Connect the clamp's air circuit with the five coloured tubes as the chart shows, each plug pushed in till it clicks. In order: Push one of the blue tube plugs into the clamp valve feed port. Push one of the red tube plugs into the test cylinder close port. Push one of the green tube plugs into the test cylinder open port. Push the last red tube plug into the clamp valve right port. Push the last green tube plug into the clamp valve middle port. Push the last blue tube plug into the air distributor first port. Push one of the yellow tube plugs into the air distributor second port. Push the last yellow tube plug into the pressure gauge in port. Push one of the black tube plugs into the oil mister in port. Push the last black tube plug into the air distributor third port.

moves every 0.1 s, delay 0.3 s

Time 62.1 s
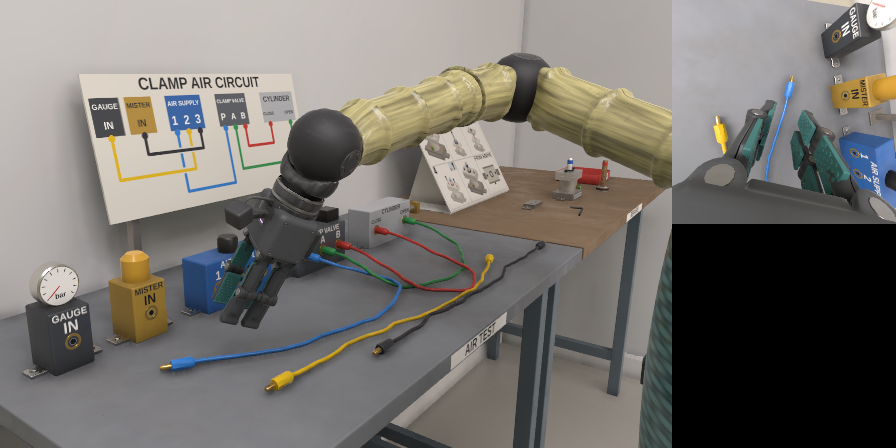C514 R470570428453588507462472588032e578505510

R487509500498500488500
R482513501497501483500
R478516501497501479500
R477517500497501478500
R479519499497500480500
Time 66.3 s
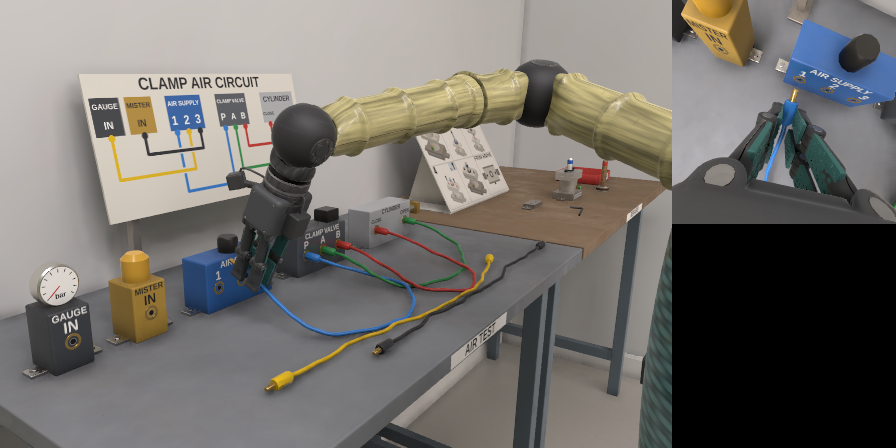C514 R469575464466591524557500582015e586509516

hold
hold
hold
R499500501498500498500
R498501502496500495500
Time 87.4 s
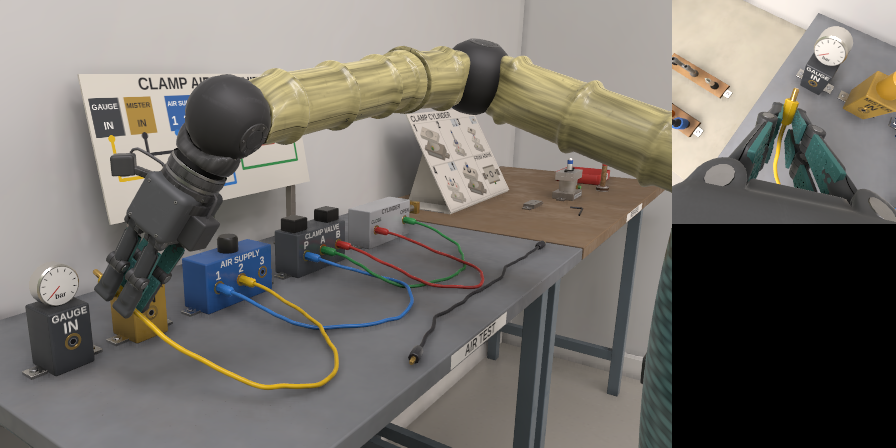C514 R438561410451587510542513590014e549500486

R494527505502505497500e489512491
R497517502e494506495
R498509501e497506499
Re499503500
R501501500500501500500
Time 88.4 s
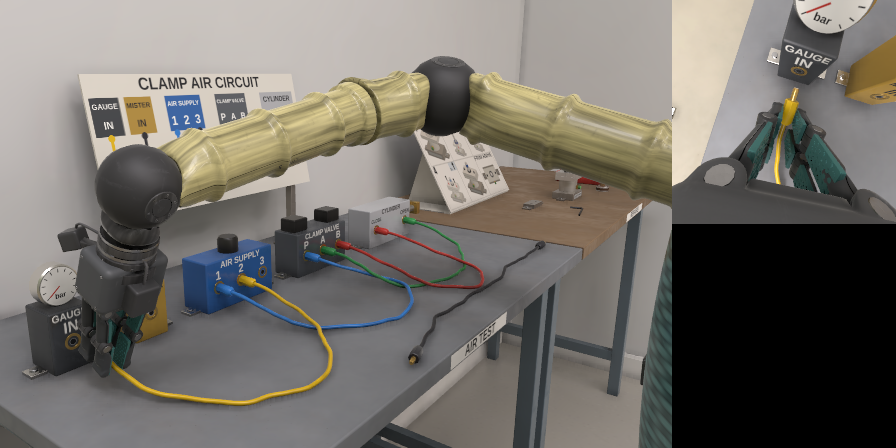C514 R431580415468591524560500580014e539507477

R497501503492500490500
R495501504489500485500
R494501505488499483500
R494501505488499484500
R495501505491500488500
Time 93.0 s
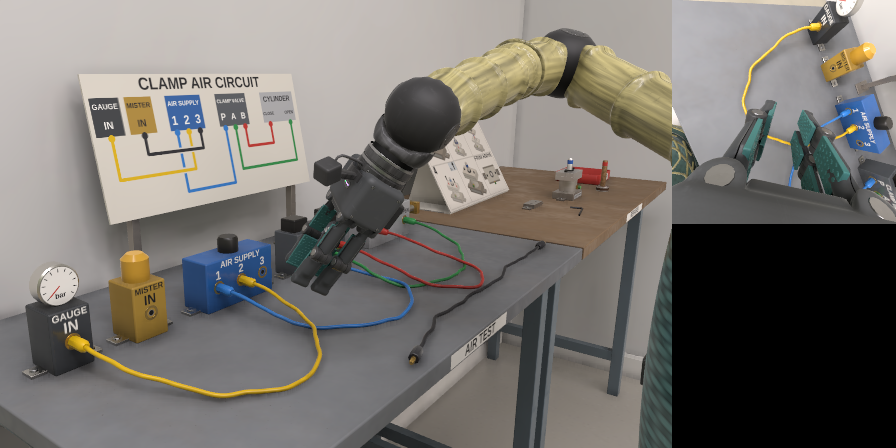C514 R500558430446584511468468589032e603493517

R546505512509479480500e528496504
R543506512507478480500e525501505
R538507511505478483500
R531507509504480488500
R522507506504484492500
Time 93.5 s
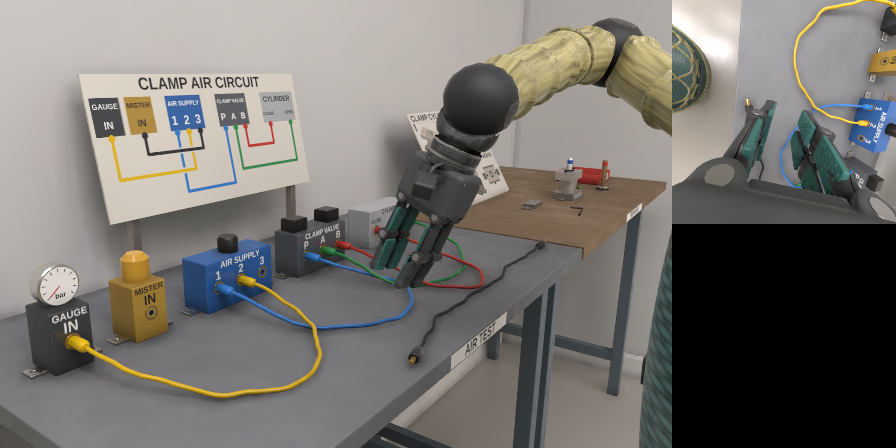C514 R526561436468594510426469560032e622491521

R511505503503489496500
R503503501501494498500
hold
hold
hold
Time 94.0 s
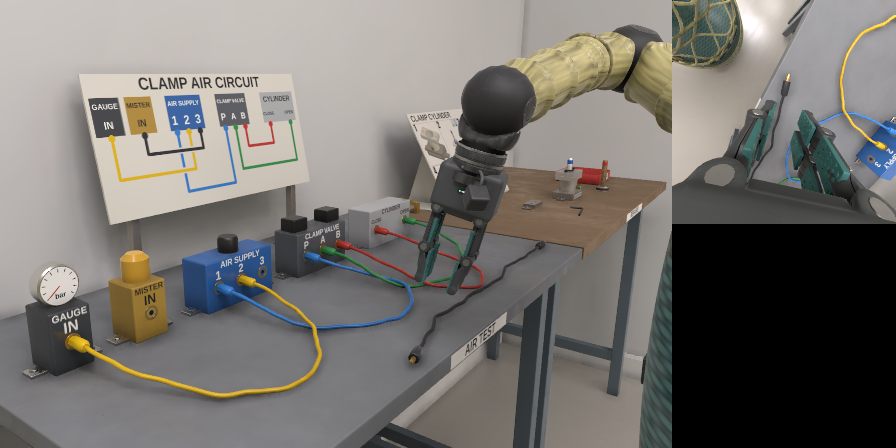C514 R537564439477597508410476537032e629493523

R498506499500500497500
R495513499499499495500
R490524499497498491500
R487533498495498487500e467518501
R487537498495499487500e465523501
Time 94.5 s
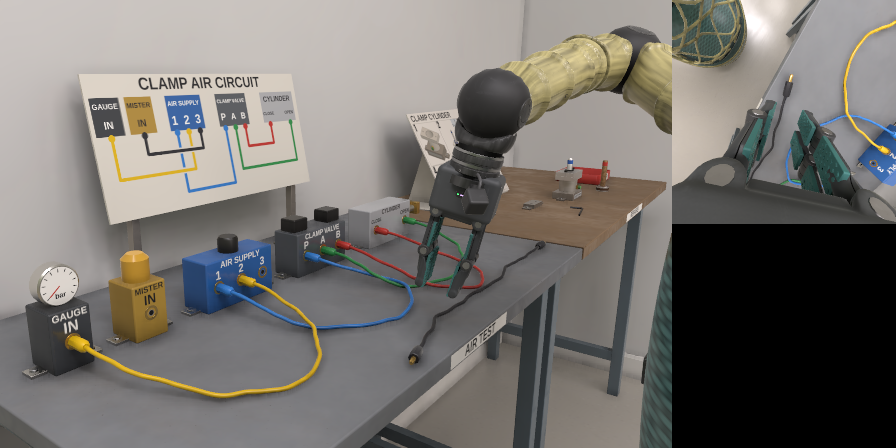C514 R536566439481598507409480536032e626494523

R489535498497499490500e471521501
R495528499498499495500
R499522499
R500516500500500500500
R500510500
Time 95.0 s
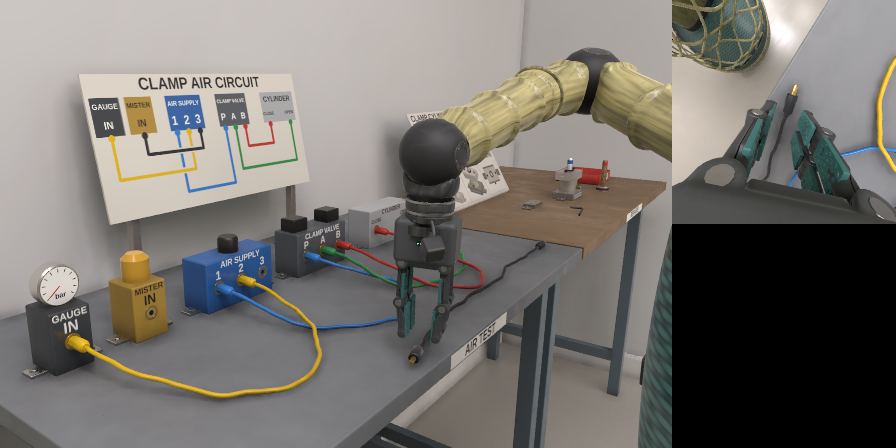C514 R530584438500600500406500534032e611504523

R500504499
hold
R500502500
hold
R500502500500500500468
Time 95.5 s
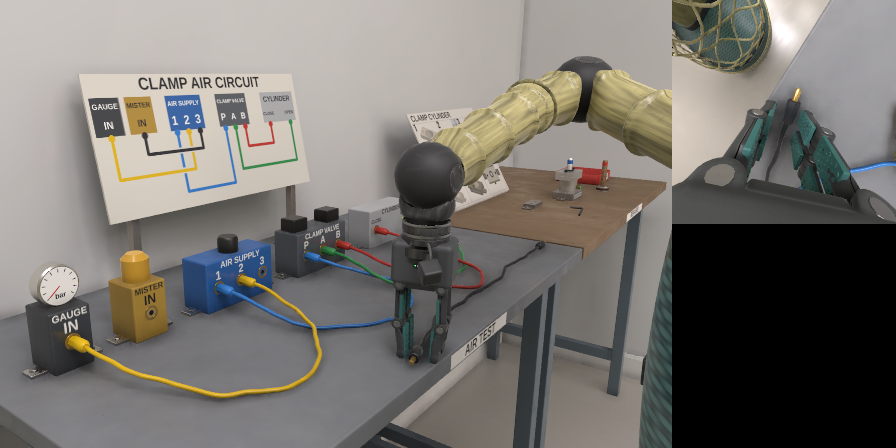C514 R530588438500600500406500534032e610506524

hold
hold
hold
hold
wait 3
R499500500
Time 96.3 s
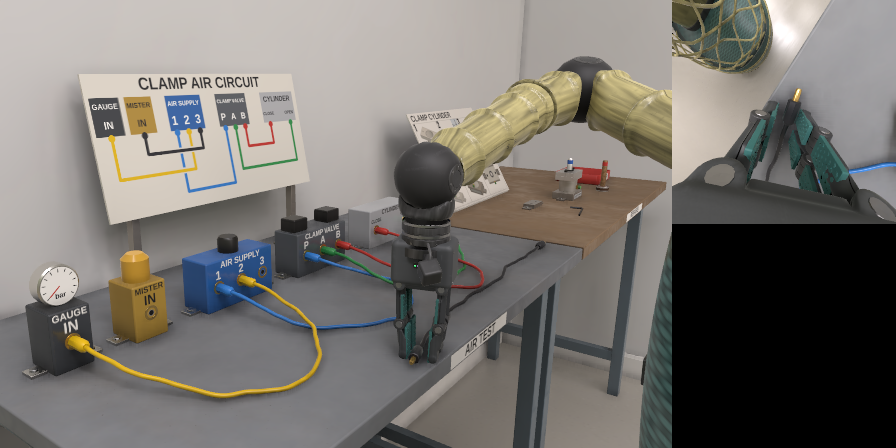C514 R530589438500600500406500534015e610506524

R499496500
R498490500
R496479499501502502500
R492470499501504504500
R484464499502509509500e505481495
R477461499503514515500e506480495
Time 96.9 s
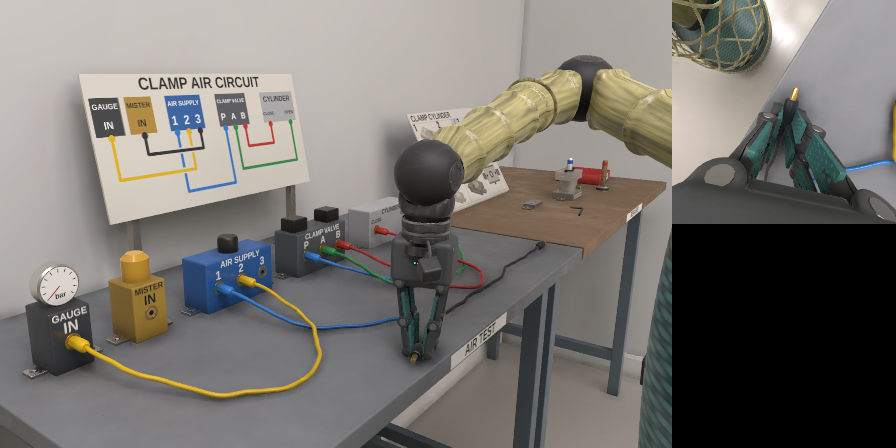C514 R530586438500600500406500535014e611503523

R473466498503517521500e506482495
R471472498502518524500
R468477499500518524500
R465479499497519523500
R461482498493521520500
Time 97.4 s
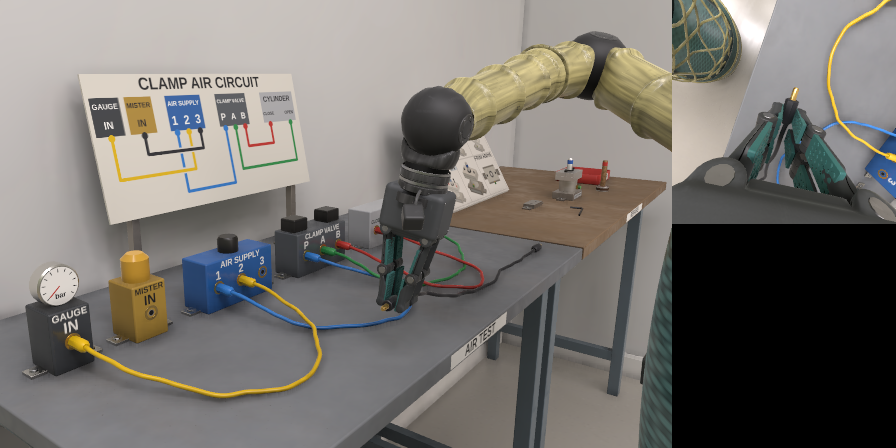C514 R519568438475597507420475554014e613493520

R457485498489523516500e480507498
R454488498486524512500e473510497
R454492499484524508500e470510495
R454496498484525506500e467510493
R453500498484525505500
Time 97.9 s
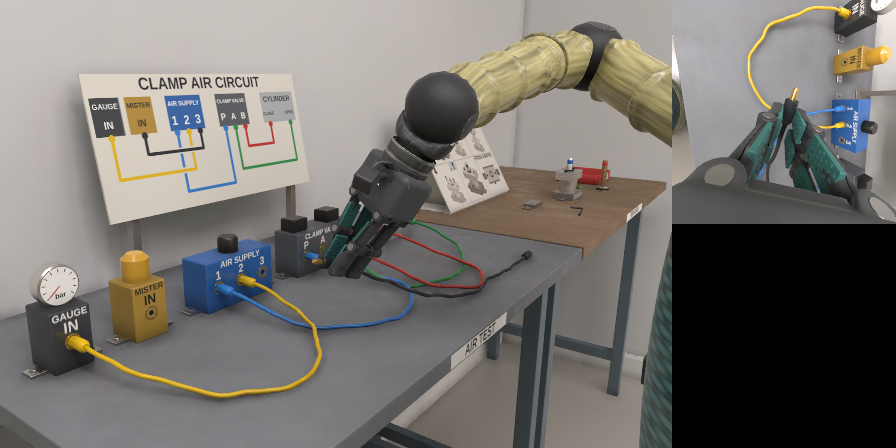C514 R498557437448584513459462583014e605494518

R452505499485526503500
R453510500486527500500
R455515500488527498500
R456521501491528496500
R460530502493527495500e452515476
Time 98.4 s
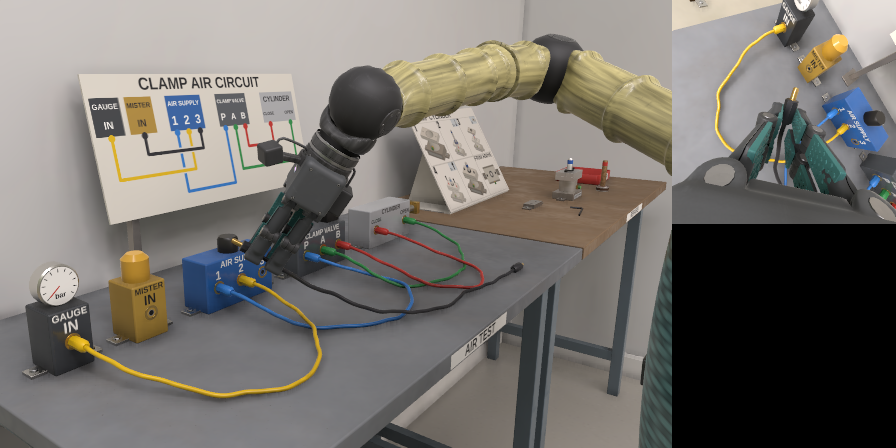C514 R474557437448584514505487599014e585498512

R465536502495526495500e456519477
R474537503496520497500
R484533503498514498500
R492524503499508500500
R496515501499504500500
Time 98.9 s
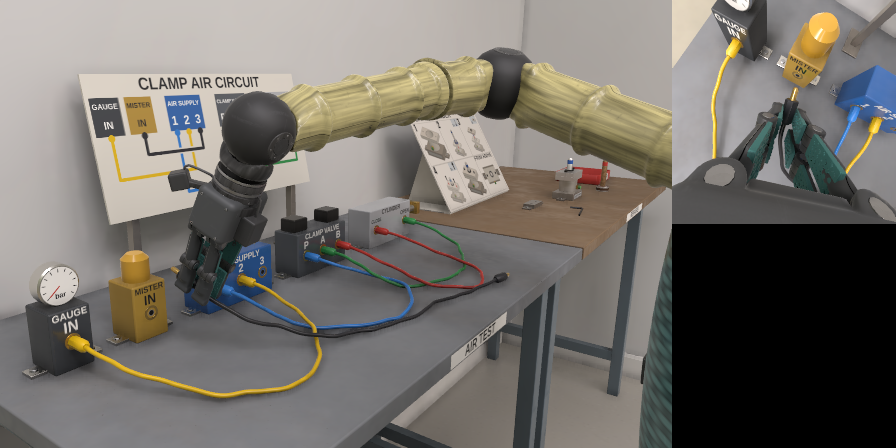C514 R452570438464591523551499586014e563506501

R499508500
hold
R500500500
hold
hold
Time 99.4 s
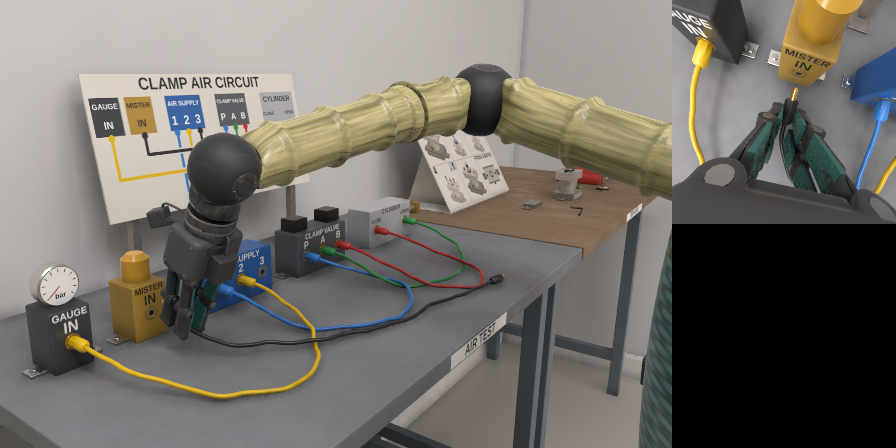C514 R449580439468592524560500580014e559510499

hold
hold
R499500500498500498500
R498501501496500495500
R497502503492500490500
R496502505489500486500
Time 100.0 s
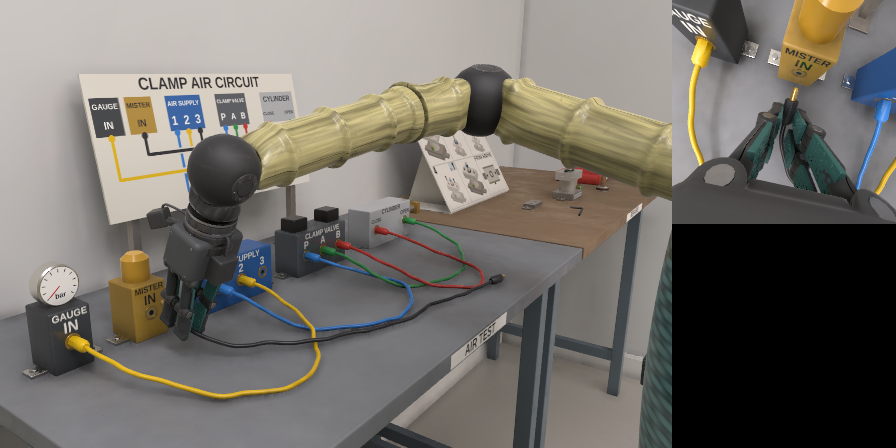C514 R449580439469592523560500580014e559510499

R495502505488501483500
R495503504488500484500
R494502504491500488500
R494501505494500493500
R492500506498500497500
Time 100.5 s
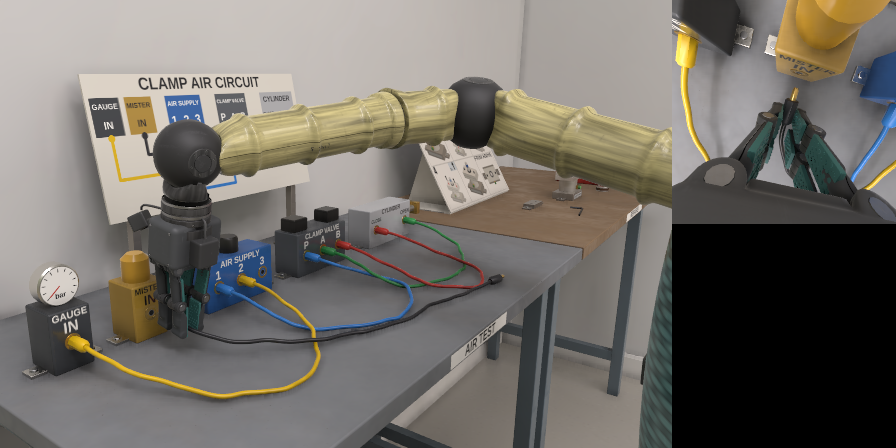C514 R446581442493600505560500580014e554516497

R491500506500500499500
R490500507
R490500508
R489501509
R490501508e495506497
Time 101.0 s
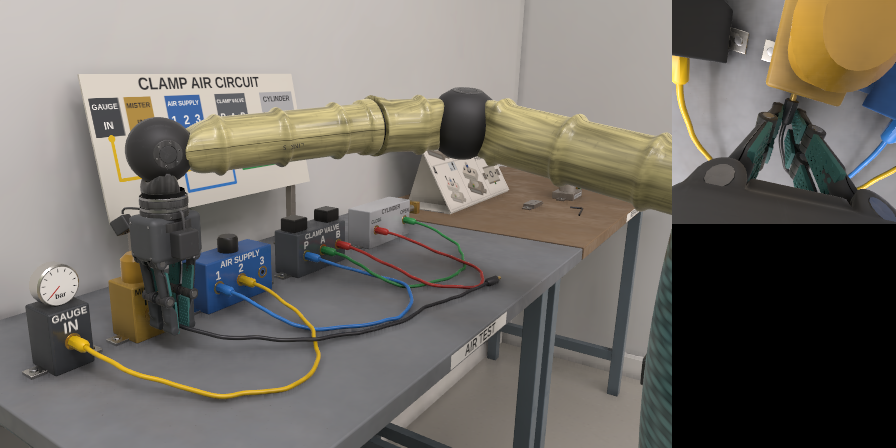C514 R442581444500600500560500580015e551519494

R491501507e498504499
hold
R497501503
R499501502
R501501500
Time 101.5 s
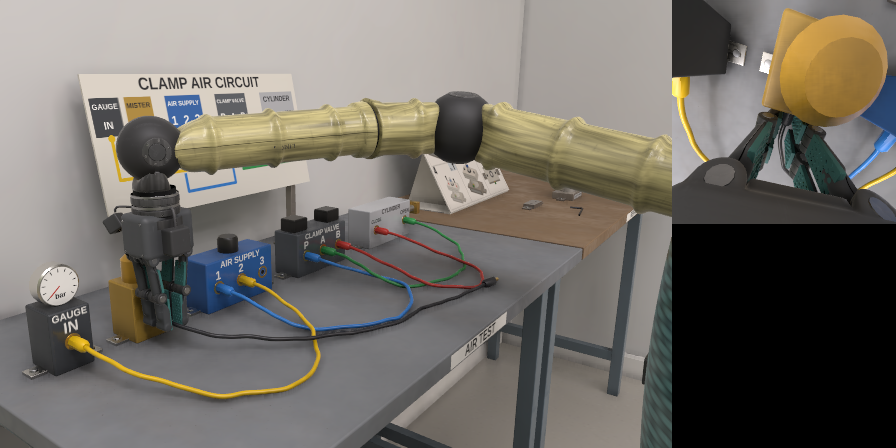C514 R440581446501600499560500580014e549520492

R502501499
hold
hold
R502501499500500500517
hold
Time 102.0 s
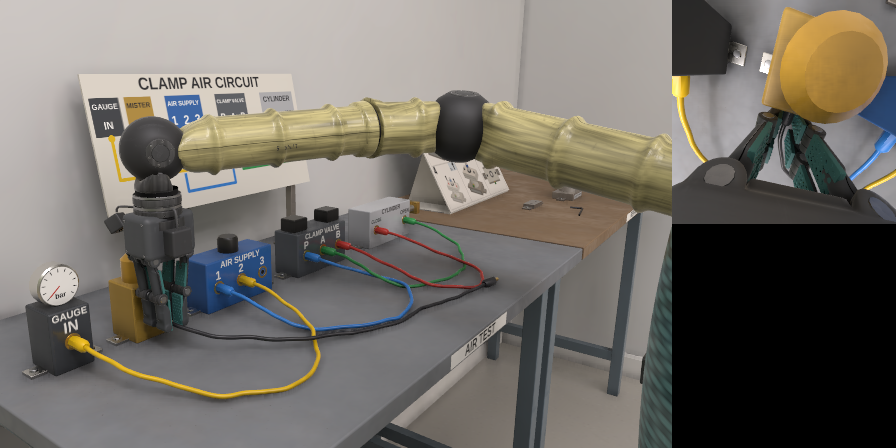C514 R440581446500600500560500580014e550520493

hold
hold
R501497499
R504493498
R510487497500501502500
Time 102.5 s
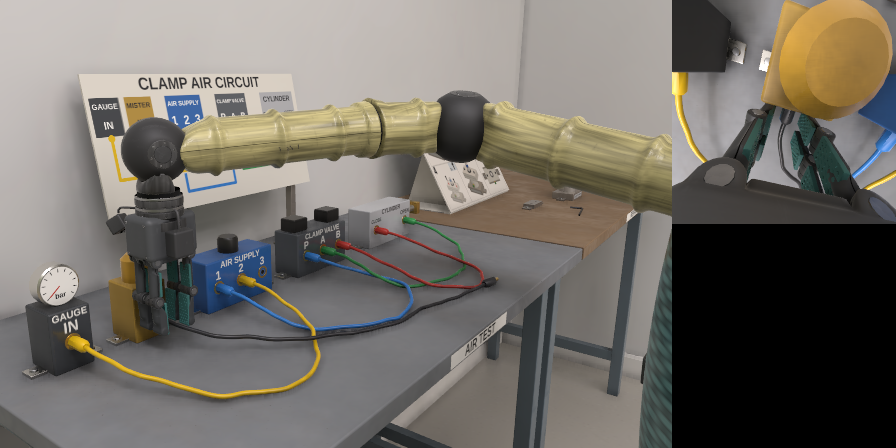C514 R441581446500600500560500580032e550520494

R518481497501502504500
R528475499502506509500
R539473503503510516500
R548475509503514520500e562483540
R552478513502516522500e567489539
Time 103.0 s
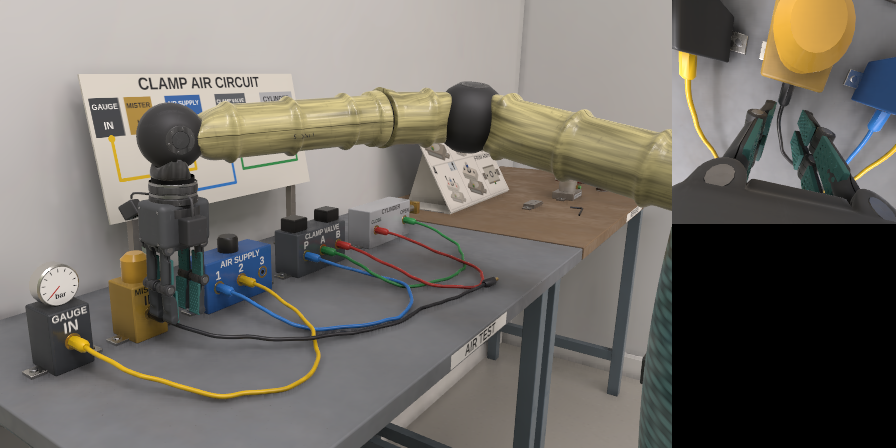C514 R448574445493600502563503578032e558514499

R552483516501517521500
R553487517499517519500
R554489519498517516500
R554491521498517513500e561504521
R554494522497518509500e557507517
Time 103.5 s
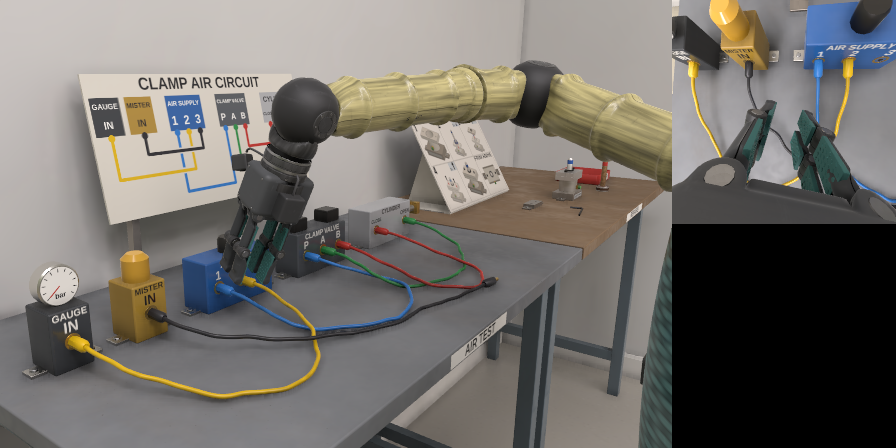C514 R475563451458590513577528557032e593507518

R554496522495518505500
R553497523494518503500
R554498523494518502500
R554499524494519501500e554507505
R554500525494520500500e554508503
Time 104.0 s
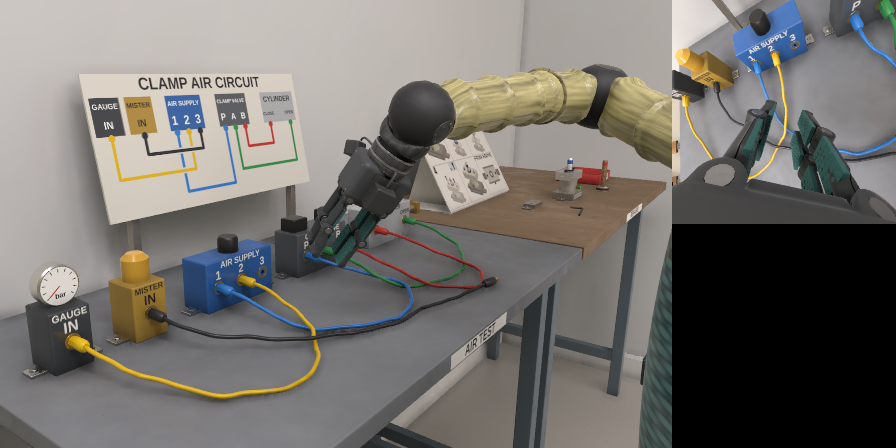C514 R505560463449583523585545528032e625509527

R553501525493520498500e552506499
R553501525493520496500e551506497
R554502525491521493500e549507495
R555504526489522490500e547508494
R553505526489523491500
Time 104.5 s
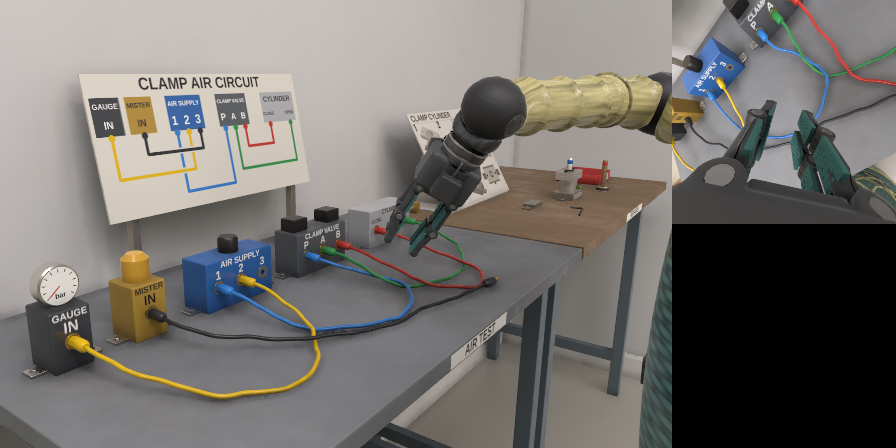C514 R534560475457586530588547491032e655513528

R551506525490523494500
R547507522491522497500
R538507519493520499500
R525506514495516500500
R513505507497511500500
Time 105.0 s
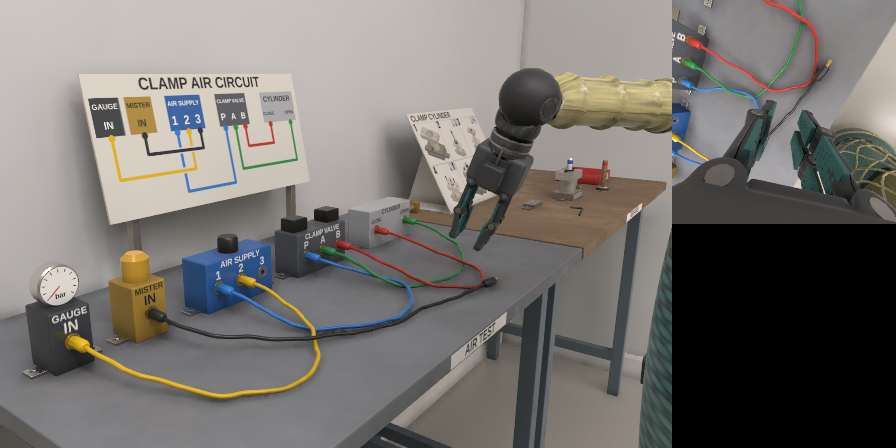C514 R562563488477594525579533449032e683519523

R505503503499506500500
hold
hold
hold
R499503502498498498500
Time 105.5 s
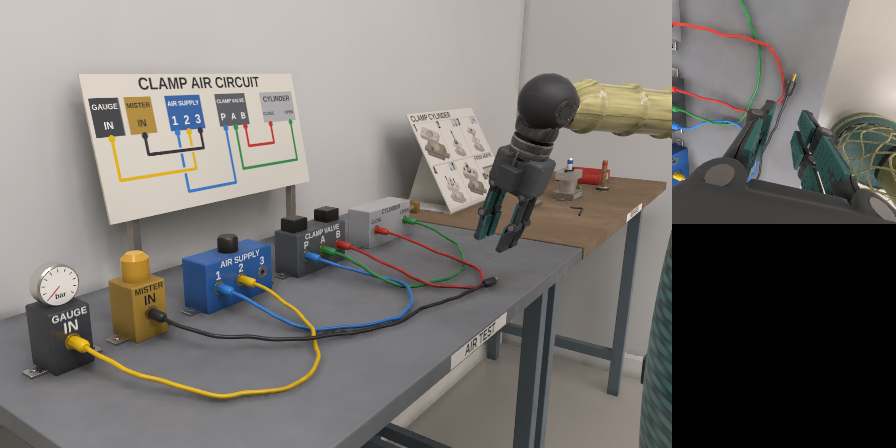C514 R569565492481595524568531434032e691523520

R499509505496495496500
R499517511492492492500
R500524515489489489500e493511504
R499529517488487488500
R500532515489488489500
R500529509493492492500
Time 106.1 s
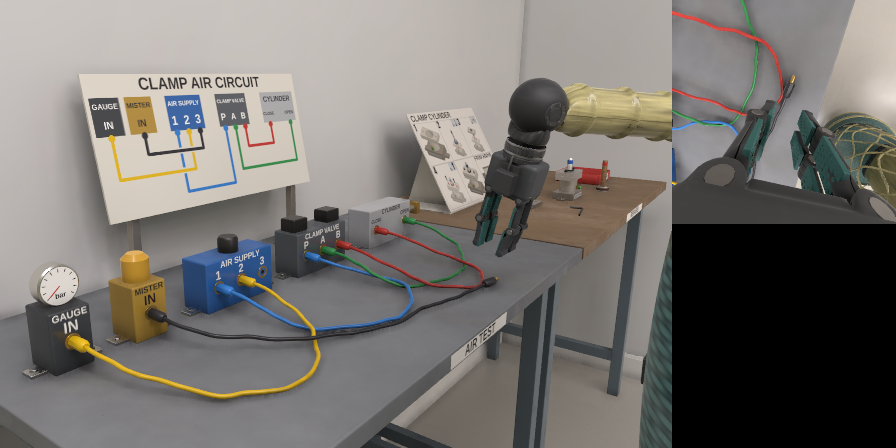C514 R569570495487598514576519438032e690525521

R500524503
R500517500
R500510499
R499505499
hold
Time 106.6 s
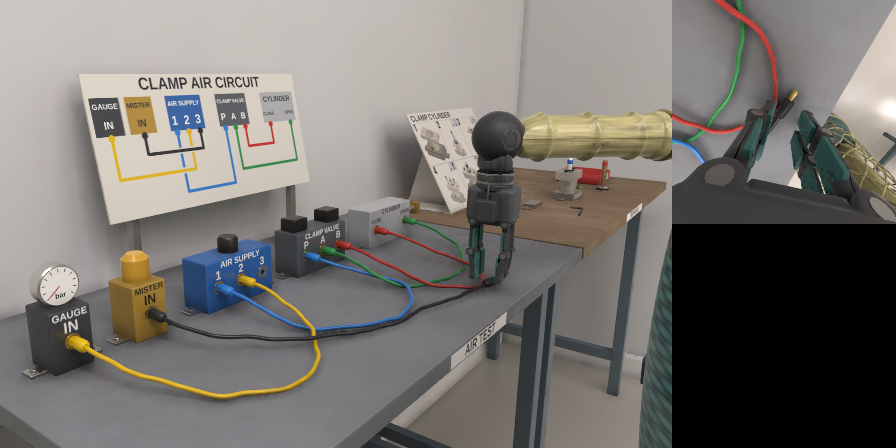C514 R569585501500600500586499449032e686529523

hold
hold
R500500500500500500468
hold
hold
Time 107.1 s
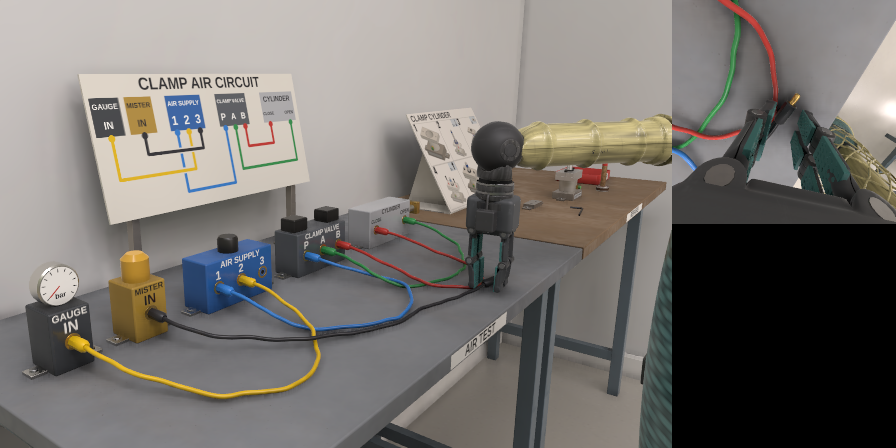C514 R569587501500600500586500449032e686529523

hold
hold
hold
hold
hold
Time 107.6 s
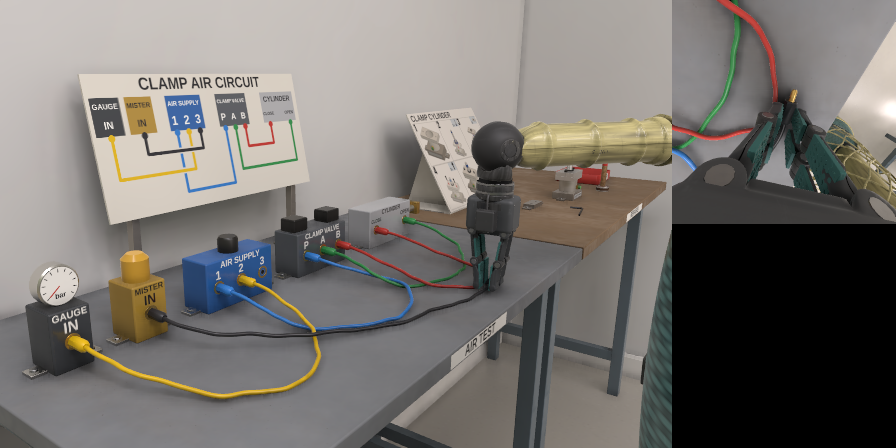C514 R569587501500600500586500449015e686529523

R499495499
R498489498
R495479498
R492470497502499501500
R486460496505496504500e489488502
R480454494509493506500
R473453493513490510500
R466454492518486513500
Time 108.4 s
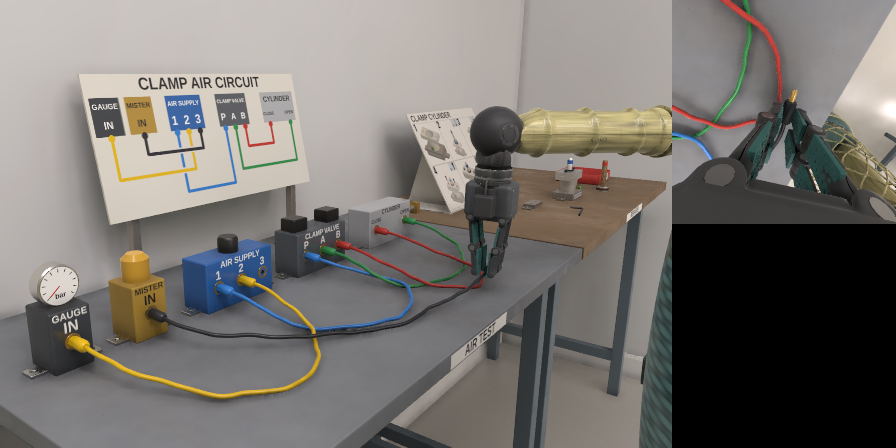C514 R566577500498600502587502450015e683525524

R462459490520483514500
R458465490519482514500e477485503
R453471489517480511500e471488505
R449475488516478508500e465489506
R445482487513476503500
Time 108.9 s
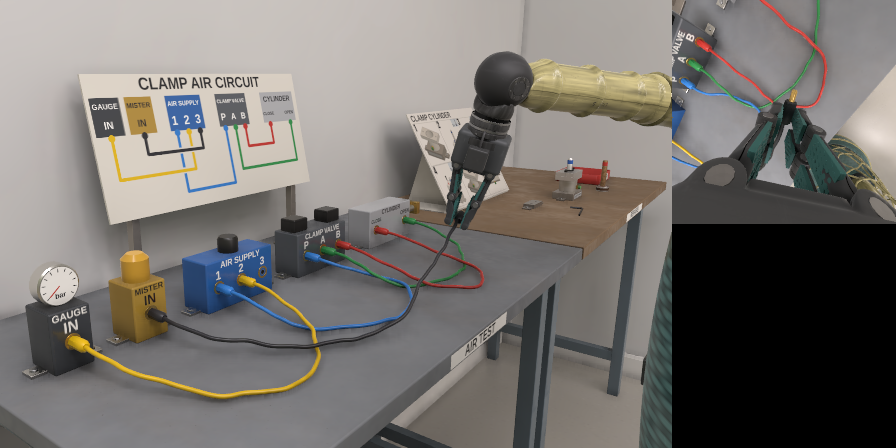C514 R550553496475593527592531477015e672514525

R442489486511474498500
R442499487510474494500
R442507487509474493500e446495502
R444516488508475491500e445500501
R447526490507475489500e444502498
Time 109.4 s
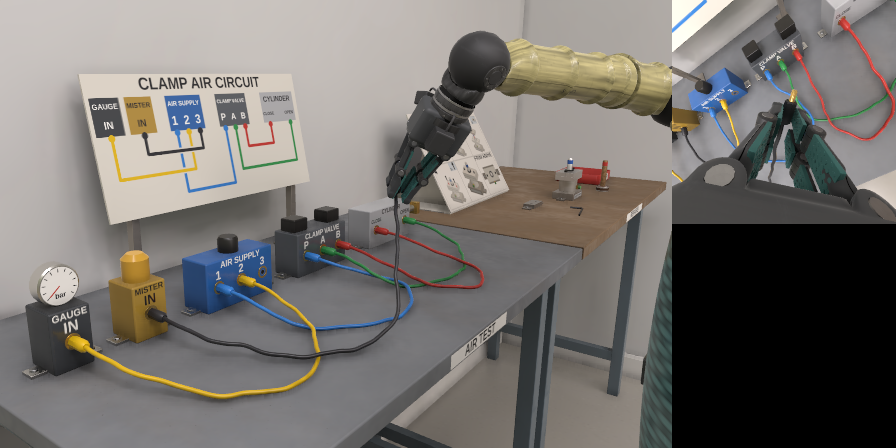C514 R521543490456584533589537526015e648506527

R452535493507478488500e446505496
R459542494506480487500e451510496
R468547497505483489500e459513496
R476549499504487491500e469517498
R485544501503491494500
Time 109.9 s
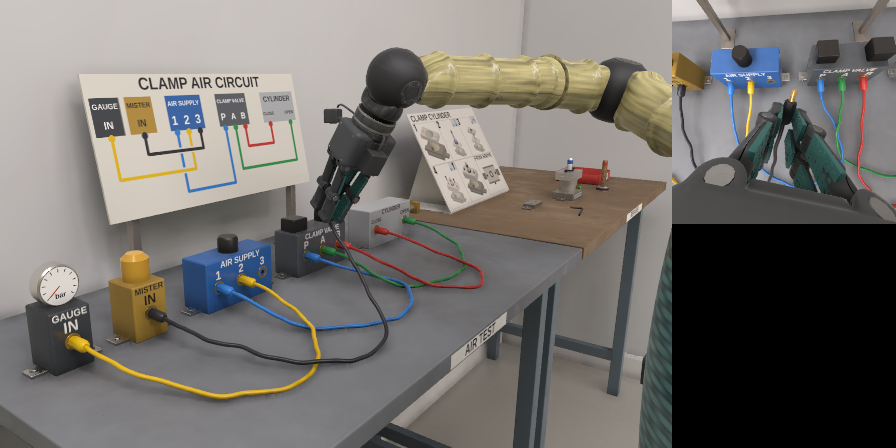C514 R494555485461588526574514566015e619508526

R491537501502494497500
R495526501501496498500
R498515501501498499500
R499507501
hold
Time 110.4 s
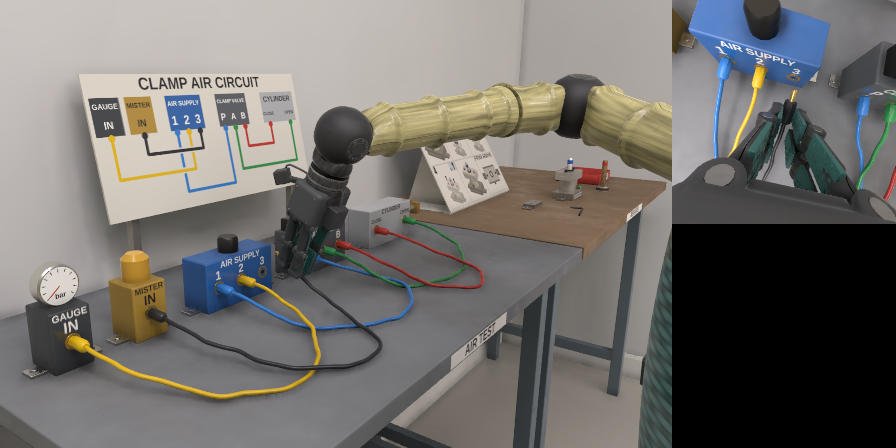C514 R484577484467591524561501579015e608515525

hold
hold
R499500500498500498500
R498500501496500495500
R496499503492499490500
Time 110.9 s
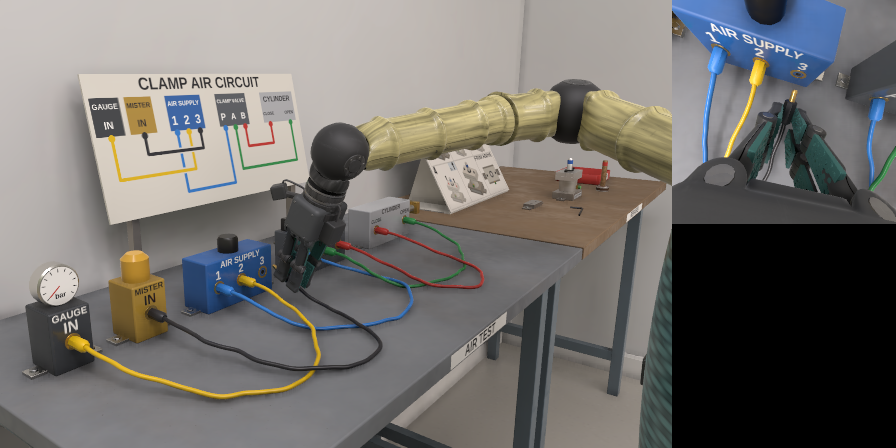C514 R483580485468591525560500580015e607516525

R495499503489499486500
R494500504488500483500e477505494
R494500505489500483500
R494500505491500487500
R494499504494500492500
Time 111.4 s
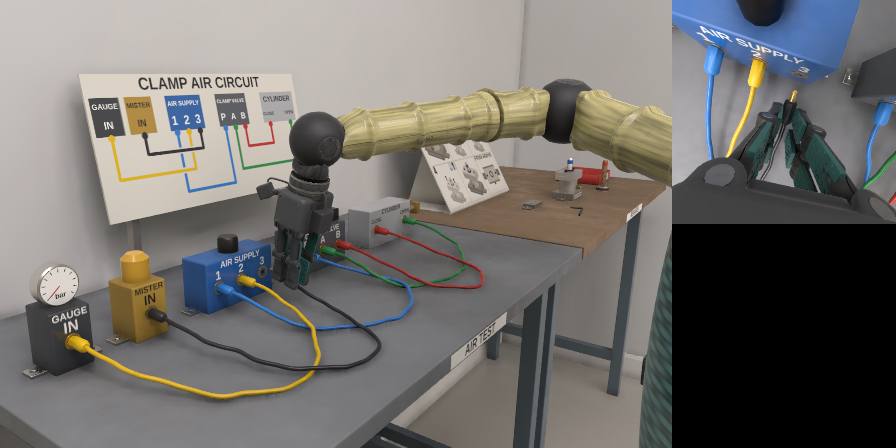C514 R481580486486599510560500580015e600516523

R493499505
R492500506
R493500505
R494500504
hold
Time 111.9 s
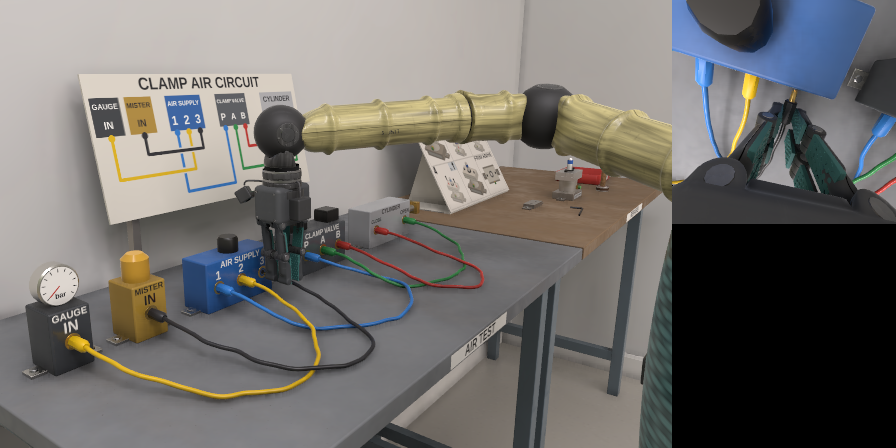C514 R478580489500600500560500580015e593518521

R497501501500500500500
hold
hold
R496501503
R493501505
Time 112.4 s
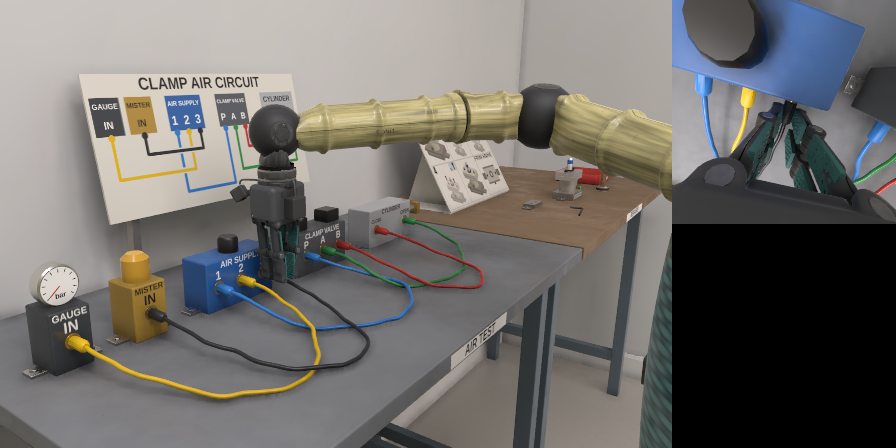C514 R476579490500600500560500580015e591517520

R491500506
R490500507
hold
hold
R497501502
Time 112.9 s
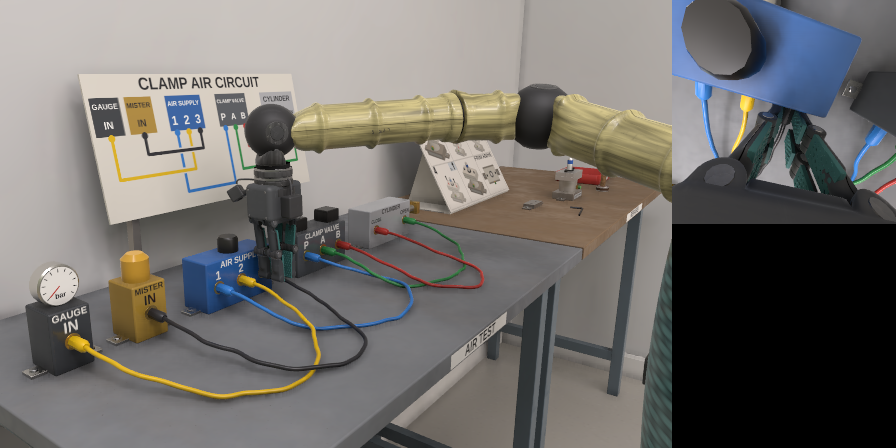C514 R475579492502600499560500580015e589518519

R498501501
R500500499
R502500498
hold
hold
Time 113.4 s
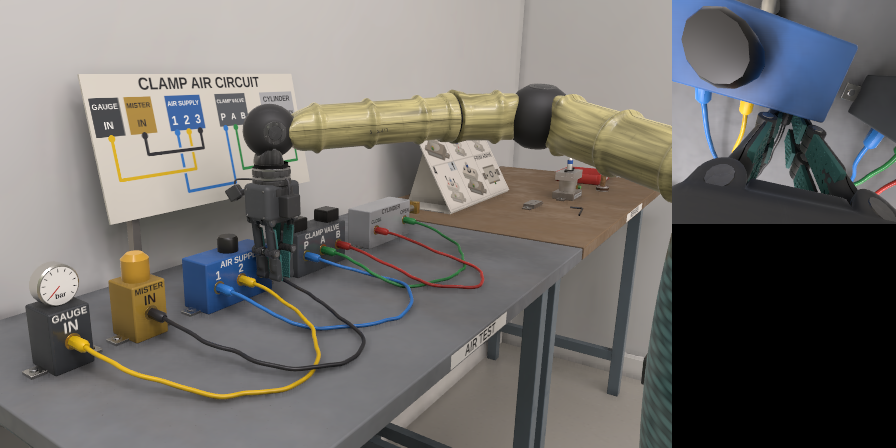C514 R475579492501600500560500580015e590517520

R501500498500500500517
R502500499
hold
R500499499
R499499498
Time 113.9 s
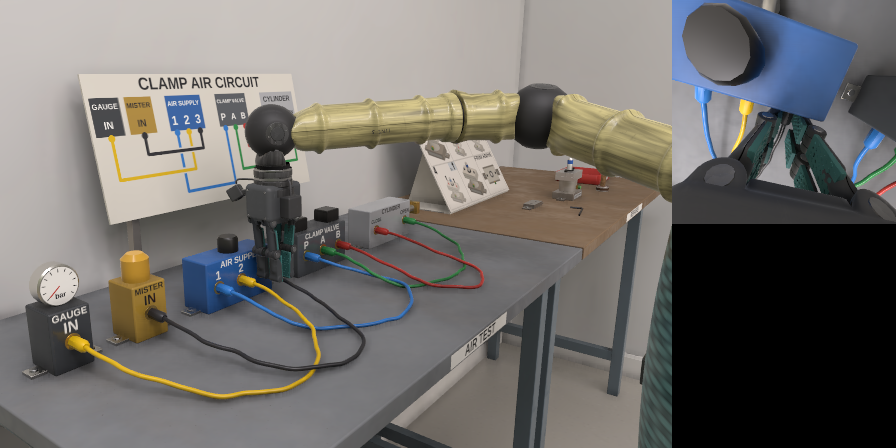C514 R475579492500600500560500580030e591517520

R502494497
R507486494501500501500
R513474490504500507500e522488506
R518464487507500513500e534484509
R520462486510500519500e543482510
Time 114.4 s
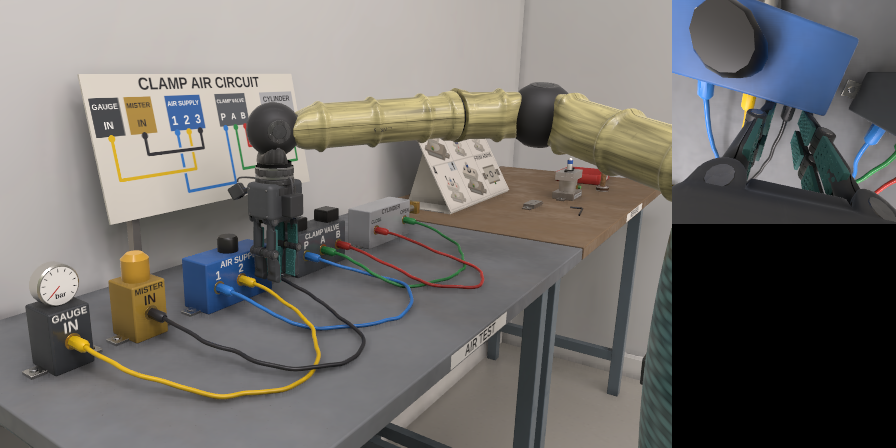C514 R476577490499600501560500580032e592516520

R518464486512500523500e545484509
R518467485513500525500e545488508
R519466484512500524500e543490507
R524463481507499517500e535488503
R529462478503499508500e527483499
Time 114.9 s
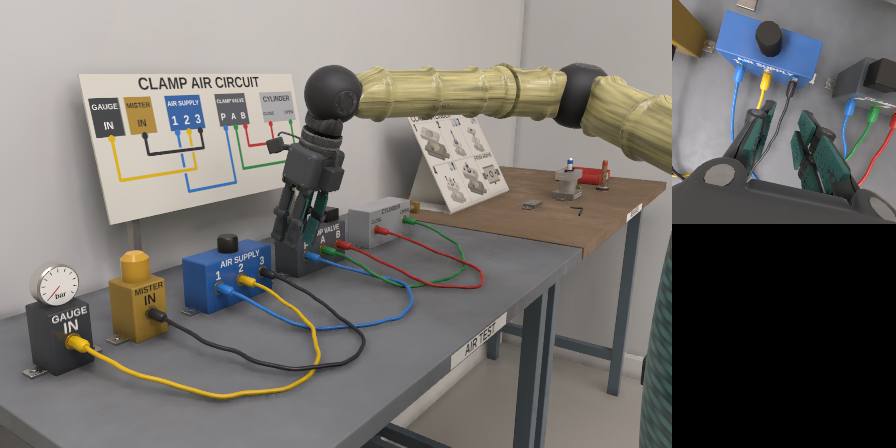C514 R486558483464591520559506580032e613507525

R531464476e521482497
R530469477499500500500
R522478482
R514487489
R506495495499500498500
